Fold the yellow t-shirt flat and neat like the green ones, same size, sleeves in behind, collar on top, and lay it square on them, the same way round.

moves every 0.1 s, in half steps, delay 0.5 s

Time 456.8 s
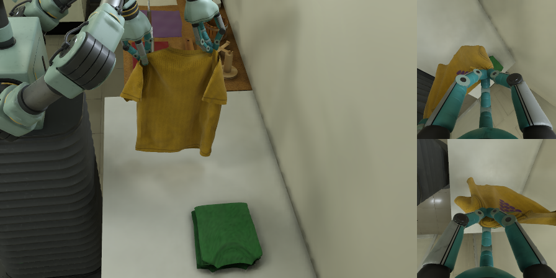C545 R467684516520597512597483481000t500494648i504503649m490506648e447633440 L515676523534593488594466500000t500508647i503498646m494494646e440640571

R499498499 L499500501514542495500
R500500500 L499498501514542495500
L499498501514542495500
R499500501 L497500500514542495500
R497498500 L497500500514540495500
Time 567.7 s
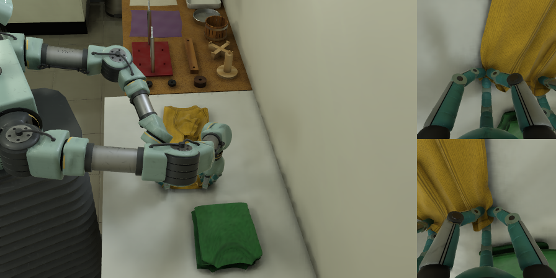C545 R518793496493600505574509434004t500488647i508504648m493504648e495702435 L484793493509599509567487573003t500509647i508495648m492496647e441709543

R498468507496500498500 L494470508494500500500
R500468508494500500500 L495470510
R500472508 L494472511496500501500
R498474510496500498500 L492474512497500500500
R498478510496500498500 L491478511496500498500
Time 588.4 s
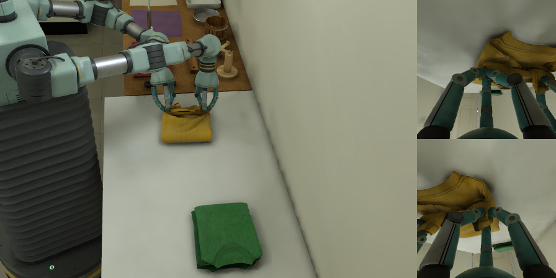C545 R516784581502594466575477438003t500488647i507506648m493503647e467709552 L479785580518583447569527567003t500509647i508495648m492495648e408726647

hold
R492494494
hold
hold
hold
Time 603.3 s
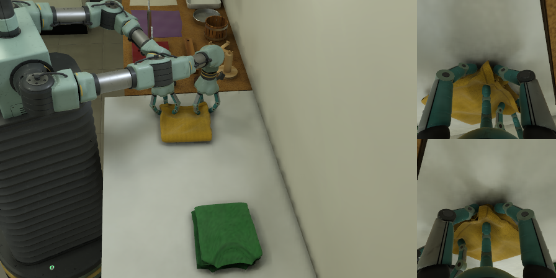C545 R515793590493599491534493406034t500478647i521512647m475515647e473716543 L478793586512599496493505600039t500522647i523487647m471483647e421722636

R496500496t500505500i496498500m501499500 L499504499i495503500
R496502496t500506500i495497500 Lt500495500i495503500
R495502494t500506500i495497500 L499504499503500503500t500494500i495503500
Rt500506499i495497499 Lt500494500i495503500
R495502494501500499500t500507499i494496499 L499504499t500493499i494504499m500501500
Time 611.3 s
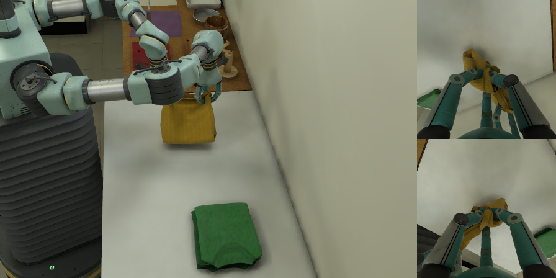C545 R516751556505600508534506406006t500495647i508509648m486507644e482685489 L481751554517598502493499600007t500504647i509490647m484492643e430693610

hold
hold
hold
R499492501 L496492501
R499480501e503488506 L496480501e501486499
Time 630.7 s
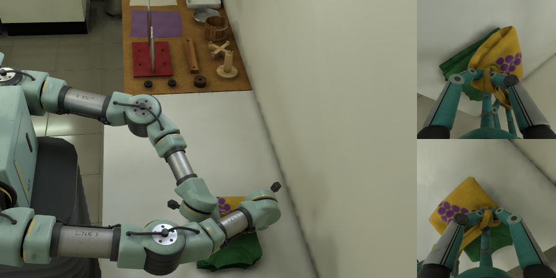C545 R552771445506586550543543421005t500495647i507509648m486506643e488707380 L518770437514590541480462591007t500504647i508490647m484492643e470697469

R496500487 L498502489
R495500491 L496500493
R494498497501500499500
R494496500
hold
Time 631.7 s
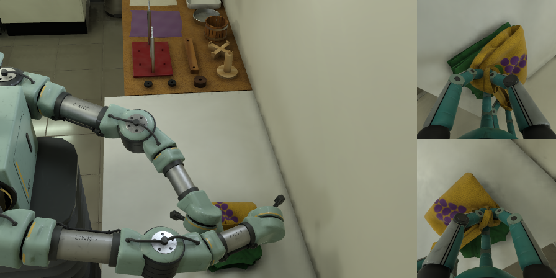C545 R554773439504585553543547423005t500495647i507509648m486506643e488709378 L519772432512590541481461590007t500504647i508490647m484492643e468700459

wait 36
R490492509499500499500 L493492507
R489486518496500498500 L491486517499500499500
R488480525 L488482525
R487478531494500497500 L487478531497502497500
R484476533496502496500 L486478532
R484476536495502494500 L487476533496500498500
R484474536493502495500 L487474536496500498500
R486472540493502495500 L487472539
R485470543493502495500 L485470543497500497500
R484472545494500497500 L485470543497500497500
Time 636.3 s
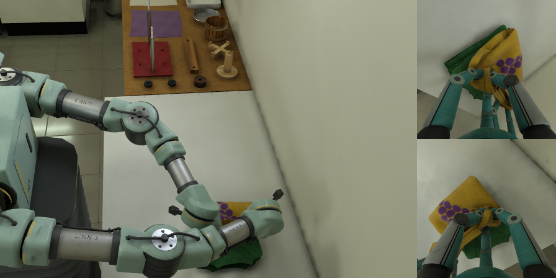C545 R552771443505586551543544421005t500495647i507509648m486506643e488707379 L518770436514590540481463591007t500504647i508490647m484492643e470696468

R484470545492500497500 L484468545
R484468545492502497500 L485468543497502497500
R484468547492502497500 L485466546
R485466546492502497500 L485466546497500497500
R484466547492500497500 L485464546497500497500
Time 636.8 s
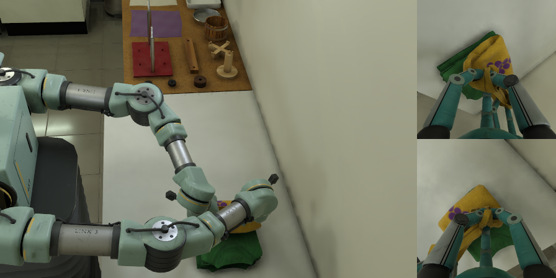C545 R550766451508588546543539419005t500495647i507509648m486506643e489702382 L516764444516591538480465592007t500504647i508490647m484492643e471691481

R485466546493500495500 L485466546497500497500
R484466545496502496500 L487466545
R485468543496502496500 L485466543497500500500
R486466540496502496500 L486466540496500498500
R486470540496500496500 L487466542
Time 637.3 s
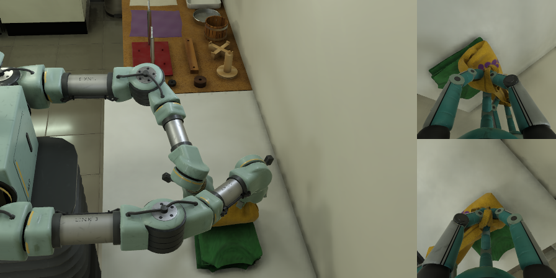C545 R548760461510591541544533416005t500495647i507509648m486506643e488697391 L514757454518591536480468593007t500504647i508490647m484492643e470685494

R484472542496502496500 L487470542497500497500
R486474540496502496500 L487474542
R486478538496502496500 L487478539499500499500
R487482536496500496500 L487480536499502499500
R487484533496500496500 L487482533
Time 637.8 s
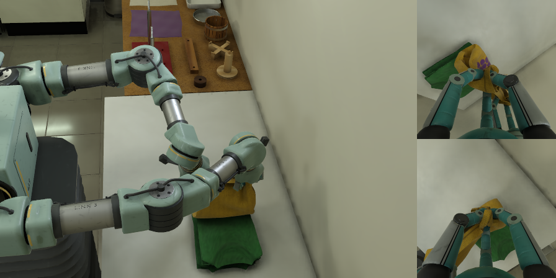C545 R546753471513592537544528415005t500495647i507509648m486506643e487692400 L511750464520592533480470593007t500504647i508490647m484492643e468679506

R487484531 L489484532499500499500
R488486525497502497500 L489486529499500499500
R488488522 L489488524
L491492514
R493494504499500499500 L496494504
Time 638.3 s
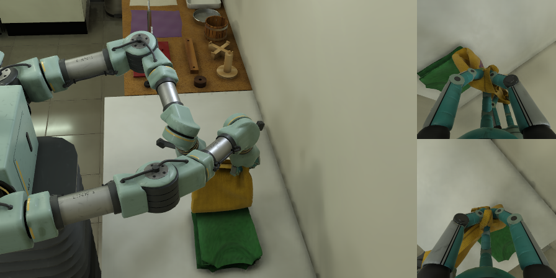C545 R543749480516593535544525414005t500495647i507509648m486506643e483690410 L509746473522592532480472594007t500504647i508490647m484492643e464676516

hold
hold
hold
hold
hold
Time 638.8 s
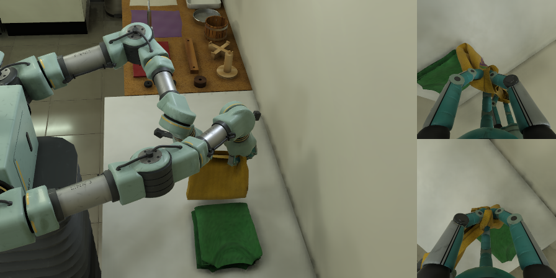C545 R542747486517593533544523413005t500495647i507509648m486506643e481689417 L508744479523592531480473594007t500504647i508490647m484492643e462675521

hold
hold
hold
hold
hold
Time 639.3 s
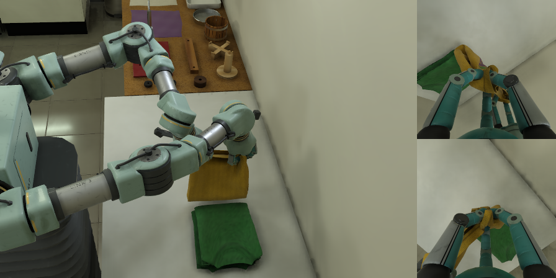C545 R542747486517593533544522413005t500495647i507509648m486506643e480689418 L508743479523592531480473594007t500504647i508490647m484492643e462675521

hold
hold
hold
hold
hold
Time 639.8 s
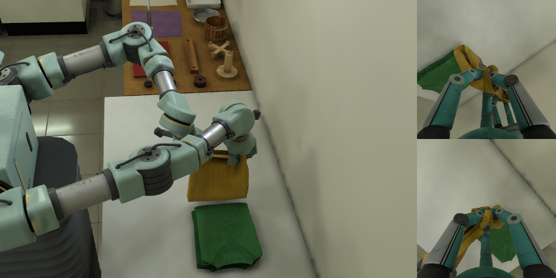C545 R542747486517593532544522413005t500495647i507509648m486506643e480689418 L508743479523592531480473594007t500504647i508490647m484492643e462675521

hold
hold
hold
hold
R498498491 L497500494
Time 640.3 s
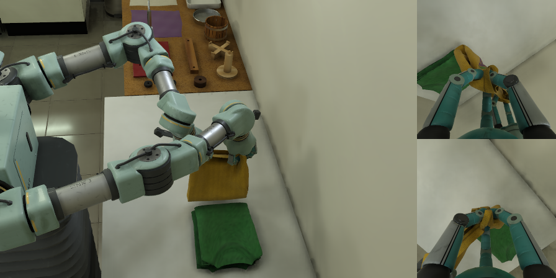C545 R542747486517593532544522413005t500495647i507509648m486506643e480689418 L508743479523592531480473594007t500504647i508490647m484492643e462675521

R499500490 L499500493
R499502487 L500502492
R499502487 L500502492
R498502486 L500502492
R499502487 L500502489
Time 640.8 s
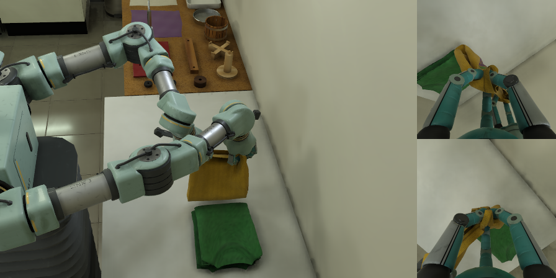C545 R542747486517593532544522413005t500495647i507509648m486506643e480689418 L508743479523592531480473594007t500504647i508490647m484492643e462675521

R498502486 L500504489
R499504487 L500504489
R499506487 L500506492
R498508489 L499506493
R498508489 L499510493
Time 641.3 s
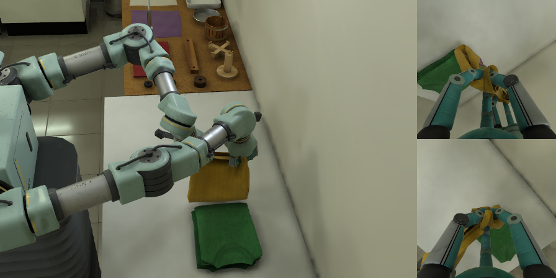C545 R543748485517593533544522413005t500495647i507509648m486506643e481690416 L508744478523592531480473594007t500504647i508490647m484492643e462676520

R496510487 L498510491
R495510488 L498512491
R495512488 L498512491
R496514490 L498514491
R496516487 L499514490
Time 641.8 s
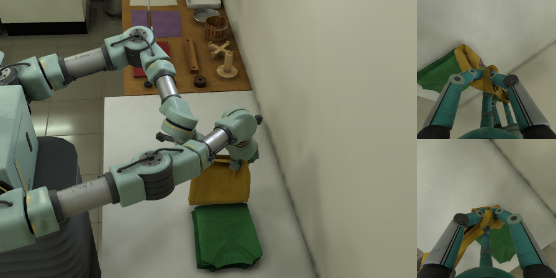C545 R544750483517593533544522413005t500495647i507509648m486506643e482691415 L509746476523592531480473594007t500504647i508490647m484492643e463677519

R498514486501500501500 L499514487
R499514482 L501514483501500501500
R501512477504500502500 L501516477
R501514475504500502500 L502516476503500503500
R503512470506498503500 L503516473
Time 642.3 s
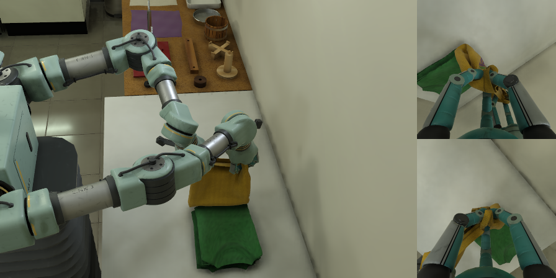C545 R544753482517593533544522413005t500495647i507509648m486506643e482692413 L509749475523592531480473594007t500504647i508490647m484492643e464679518

R501514469 L503516470503498503500
R501514466506498503500 L504516466
R503514465506500503500 L504516463503498503500
R503514462506500503500 L503518462504500502500
R503514462504500504500 L503518462504500502500
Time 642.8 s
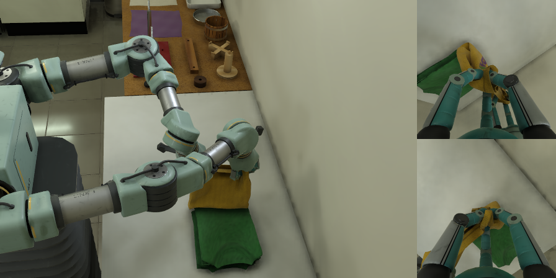C545 R545756478516593534544525414005t500495647i507509648m486506643e484695408 L510753472522592532481472594007t500504647i508490647m484492643e466682513

R502516460504498504500 L503518459504500502500
R503514459506498503500 L504518461
R504514461504498502500 L504518463503498503500
R503514462504500502500 L504518463503500503500
R503514465506500503500 L504518463504500502500
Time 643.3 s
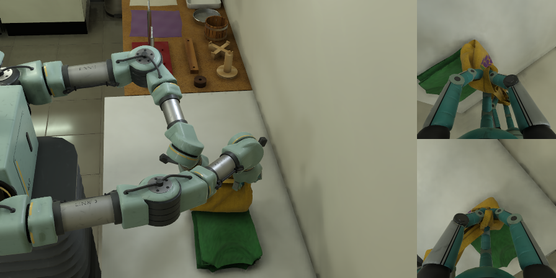C545 R546760471513592538544529415005t500495647i507509648m486506643e487697400 L512757465520592534480470593007t500504647i508490647m484492643e469685504

R503514465 L504518463504500502500
R503514465504500502500 L504518466
R503512468504500502500 L503516468501500501500
R503512468504500502500 L503516470501500501500
R503512470504498502500 L503514470
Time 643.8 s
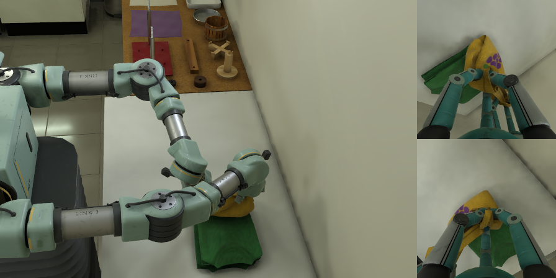C545 R548764463510591541544533416005t500495647i507509648m486506643e488701393 L514762457518591536480467592007t500504647i508490647m484492643e471689494

R501512472504498502500 L503514470501500501500
R500510473504500502500 L503512473501500501500
R501508475504500502500 L501512475
R500508476 L501510477
R499508479503500500500 L499510479501500501500
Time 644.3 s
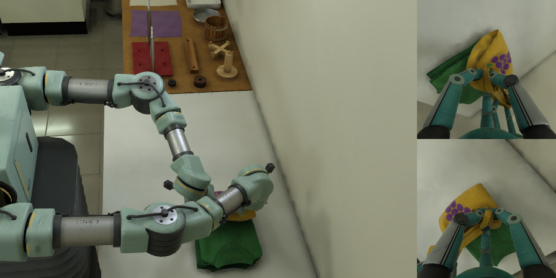C545 R550767456508589544543537418005t500495647i507509648m486506643e488704387 L515766449516591538480465592007t500504647i508490647m484492643e471692485

R498506480503500500500 L501508480
R498504483 L499508482
R498504483501500501500 L498508483
R498502489501500501500 L498504489
hold
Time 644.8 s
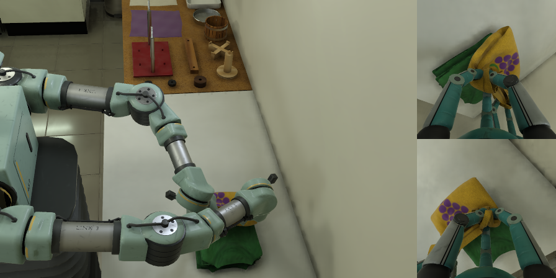C545 R551770450507588547543540419005t500495647i507509648m486506643e488706383 L517769444515591539481464591007t500504647i508490647m484492643e471695478

hold
hold
hold
R494498500501500499500 L496500498
R494498497503500500500 L496502496503500500500
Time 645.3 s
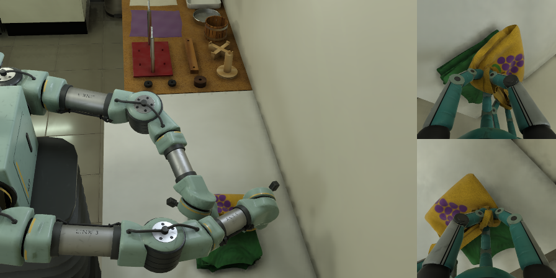C545 R552772447506587548543542420005t500495647i507509648m486506643e488707382 L517771440515591540481463591007t500504647i508490647m484492643e471697473

R495500494506500500500 L496504496
R496502493507498502500 L496504493504498502500
R498504491507498502500 L497504494504498502500
R496504493507498502500 L498504491
R496502493507500502500 L496506493504500502500
R496502493507500502500 L496506493504500502500
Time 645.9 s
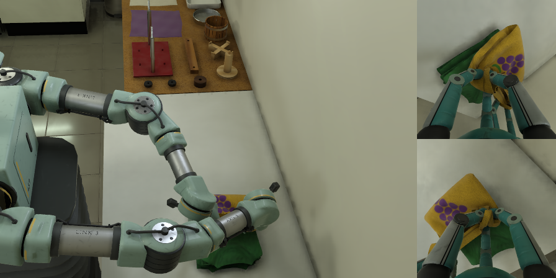C545 R552772447506587549543543420005t500495647i507509648m486506643e488708381 L517771440515590540481463591007t500504647i508490647m484492643e470697472

R496502493507500502500 L496506493504500502500
R496504493507500502500 L499504493504500502500
R495502494507500502500 L497504494
R495500494 L496502496
R493498498503500500500 L494502497501500501500
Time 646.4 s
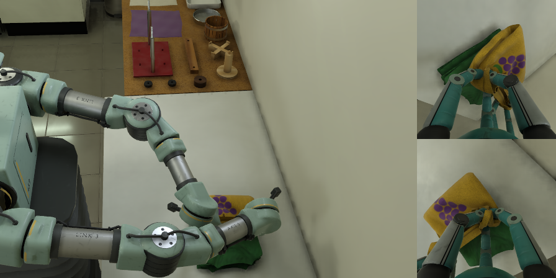C545 R552774445504584554543548423005t500495647i507509648m486506643e488710380 L518773439513589543480460589007t500504647i508490647m484492643e470699467

hold
hold
R494496500
hold
hold
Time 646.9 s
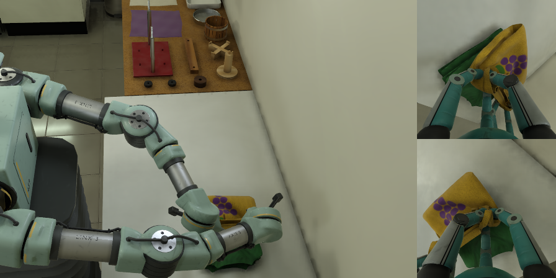C545 R552775443503581558543552426005t500495647i507509648m486506643e487712380 L518774437512588545481457588007t500504647i508490647m484492643e469700463

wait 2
R493496498 L496498498499500499500
R494498497
R495498494500500500500 L496500496497500497500
R495498494 L495500494496500498500
R495498494 L496502493496500498500
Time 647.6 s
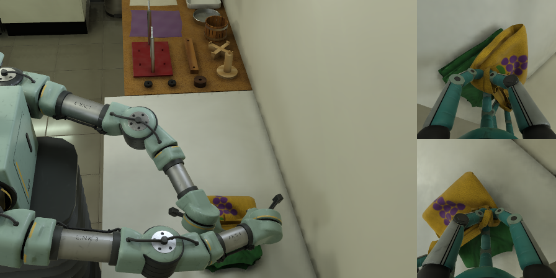C545 R553775443503581558543552426005t500495647i507509648m486506643e487712380 L518774437512588546481457588007t500504647i508490647m484492643e468700463

R493498495 L496500496496500498500
hold
R493496498 L494498500499502499500
hold
hold
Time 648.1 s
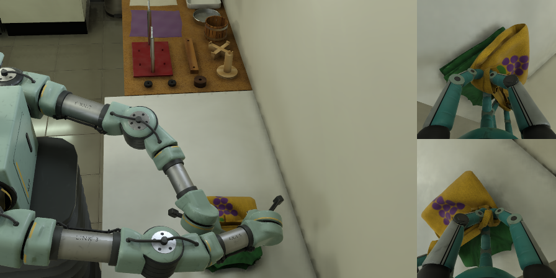C545 R553776442502581558543552426005t500495647i507509648m486506643e487713380 L518775436513589544480459589007t500504647i508490647m484492643e469701463

hold
hold
hold
hold
R493496498497500500500m514494493 L496500496497500500500
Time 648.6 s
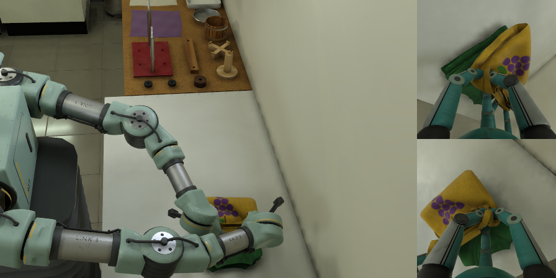C545 R553776441502581558543552426005t500495647i507509648m486506643e487713380 L518775436514589543481460590007t500504647i508490647m484492643e469701464

R495498494t500510493i487488489m510496496 L496500493496500498500t500491493i486513490m507503497
R496498493494500500500t500494498i502496496m501502501 L498502491493500498500t500507498i501505496m501499501
R496500493494500500500t500483499i512502499m494505503 L498500491493500498500t500518499i511499499m497496503
R496498493494500500500t500483500i514505500m494507503 L499500490493502498500t500518500i512496500m496496503
R495500491494500500500t500486500i513506501m494506502 L498500491494502497500t500514501i511494502m497497503
R495500491494500500500t500495500i505503500 L499500493494500497500t500505501i505497501m498499501
R493500493494500500500t500499500i501501500m499501500 L499500493494500497500i501499500
R495498491494500500500i499500500m501499500 L500500492493500498500t500499500
R495498491493500501500t500506498i493496497m508495497 L500500492493502498500
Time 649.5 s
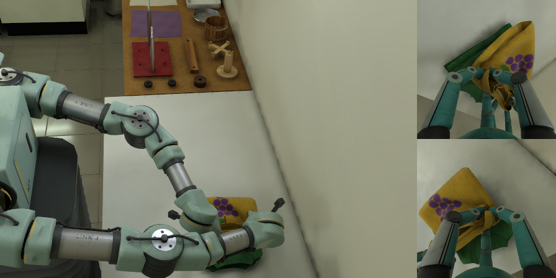C545 R554777440502583556543550424022t500481646i515509646m482509646e487712382 L519776433515591539481464591023t500519646i516491646m481489646e469701465

R493498490492500500500t500510496i487492494m514492494 L499500490492502497500
R492498488492500500500t500511496i486492494m514492493 L499500490492502497500
R494496484490500498500t500506498i493496497m507496497 L500500489490500498500
R494496484490500498500t500500501i500500501m501500501 L501498486492500500500
R494496484489500500500t500498502i502502502m499502502 L501498486492500500500
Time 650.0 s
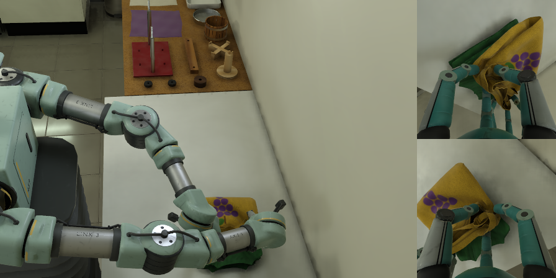C545 R555778437502585552542546422029t500477646i519511646m481511646e487712384 L519776431517592535481469593032t500524647i520488646m479488647e469702466

R492498486490500501500t500497502i503502503m498502502 L499500487493502498500
R492496486490500501500m498502502 L499500487492502497500
R492496486490500498500t500499501i503502502m498501502 L499500487490502498500
R491496484490500498500t500499501m498501501 L501498486490500498500
R492496483490502498500 L501498486492500500500
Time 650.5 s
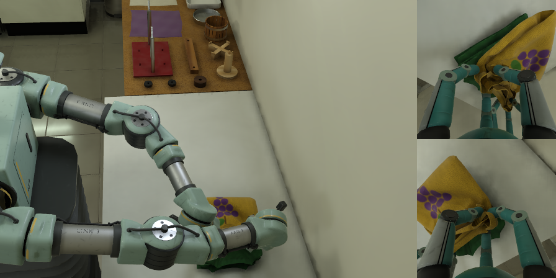C545 R555778434502589546543540419010t500484644i510506643m490506643e488710385 L520777428518594529481475595031t500524647i520488646m479488647e469703466

R492496483490502498500 L501498486493500498500
R492496486490500498500m499501501 L499498487492502497500
R492496486490500498500i501501501 L499498487490502498500
R492496486490500498500 L500498489490502498500
R492496486490500498500 L500498489492500500500
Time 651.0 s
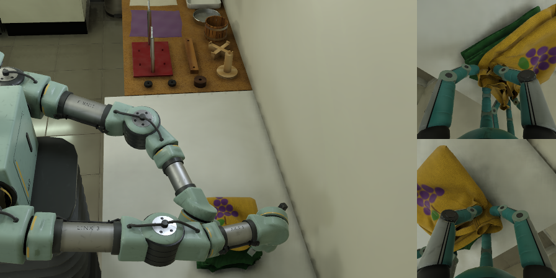C545 R556779430503592539543534416017t500482646i514508645m487508645e488709386 L521777424519596522481481596031t500524647i520488646m479488647e469704467

R492496486490500498500 L499498487493500498500
R492496486490502498500 L501498486493500498500
R492496486490502498500 L501498486492502497500
R494496484490500498500 L501498486490502498500
R494494484490500498500 L499498487490502498500
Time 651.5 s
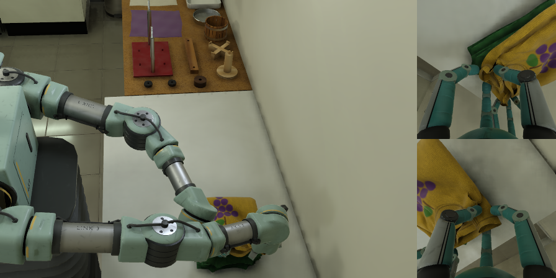C545 R556779427504595532543527414019t500482646i515509646m486508646e488708385 L522778421521597516482488598031t500523647i520488646m479488647e469706467

R492494486489500500500 L499498487492500500500
R494494484489500500500 L498498489492500500500
R494496484490500498500 L498496486490502498500
R494496484490500498500 L499496487490502498500
R492496486489502497500 L499496487492502497500
